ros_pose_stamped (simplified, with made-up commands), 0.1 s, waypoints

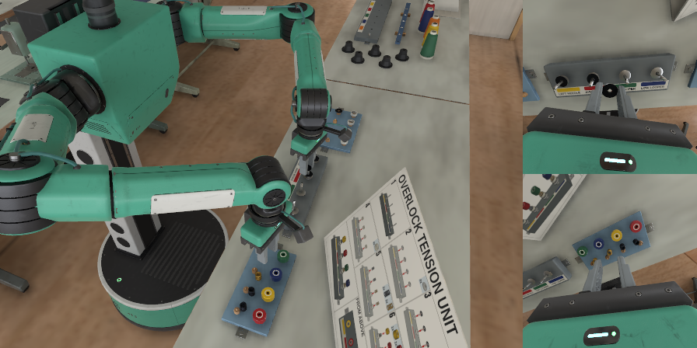R 624 -320 160, 0 -1 -100, -24 -97 1, 27. L 612 9 111, -1 0 -100, -24 -97 0, 25. Base. Camera 799 -753 848, -28 66 -70, 93 37 -2
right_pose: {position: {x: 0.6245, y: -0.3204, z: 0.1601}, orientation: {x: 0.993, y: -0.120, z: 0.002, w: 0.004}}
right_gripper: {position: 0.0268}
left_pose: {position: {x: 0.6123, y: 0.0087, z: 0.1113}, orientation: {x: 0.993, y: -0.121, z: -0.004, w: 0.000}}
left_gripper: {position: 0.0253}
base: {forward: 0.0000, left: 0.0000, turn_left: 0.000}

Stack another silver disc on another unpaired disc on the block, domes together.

right_pose: {position: {x: 0.6246, y: -0.3196, z: 0.1604}, orientation: {x: 0.993, y: -0.120, z: 0.002, w: 0.004}}
left_pose: {position: {x: 0.6126, y: -0.0229, z: 0.1063}, orientation: {x: 0.993, y: -0.116, z: 0.000, w: 0.003}}
left_gripper: {position: 0.0188}
base: {forward: 0.0002, left: -0.0001, turn_left: -0.001}
